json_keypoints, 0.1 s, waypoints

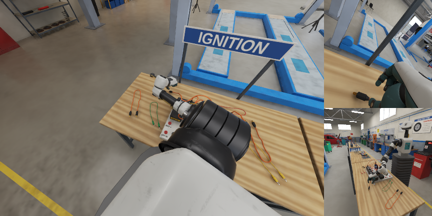R 380 -623 102, 4 -23 -97, -6 -97 23, 17, tips 15 25 124, 16 69 125, 6 44 74, -10 40 66, -22 39 59. Base. Head -52 55. Camera 35 -63 736, 35 -45 -82, -79 -61 0
{"arm": {"points": [375.1, -595.5, 219.0, 381.4, -605.1, 98.1, 379.2, -641.1, 106.5], "thumb": [15.3, 24.5, 124.0], "index": [15.6, 69.3, 125.3], "middle": [6.5, 43.7, 74.3], "ring": [-10.0, 39.9, 65.7], "little": [-21.6, 38.9, 59.3]}, "base": [0.0, 0.0, 0.000], "head": [-0.913, 0.961]}

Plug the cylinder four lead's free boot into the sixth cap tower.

{"arm": {"points": [379.3, -588.2, 208.4, 383.3, -606.4, 88.4, 379.1, -641.7, 99.4], "thumb": [15.9, 24.7, 124.0], "index": [16.0, 69.6, 125.2], "middle": [6.4, 43.9, 73.8], "ring": [-10.0, 39.9, 65.6], "little": [-21.4, 38.9, 59.4]}, "base": [0.8, 0.1, 0.000], "head": [-0.908, 0.961]}
